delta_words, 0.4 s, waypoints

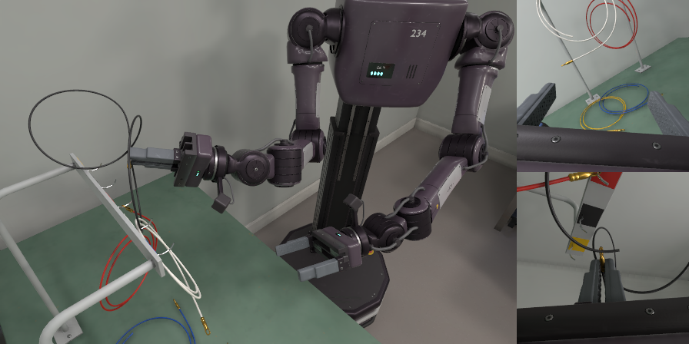R -203 339 476, -93 -28 -25, 35 -89 -30, 5. L 76 541 418, -94 4 -34, -28 48 83, 110. Camera 741, 1 61 79, 100 -2 0

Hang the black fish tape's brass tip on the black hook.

R right 4 up 2 away 4 tipaway 26 ccw 5 tipleft 8 close 5 L right 0
